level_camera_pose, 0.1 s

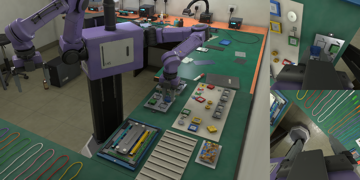R -395 473 804, 0 100 0, -88 0 -47, 94. L 165 689 1028, 1 100 -1, -90 1 43, 33. Base. Camera 1563, 0 53 85, 100 1 0
R401618451500600500412500453094 L541672507501600499410501543033 B500500500

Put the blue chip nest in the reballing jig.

L535672509500600500412500547029
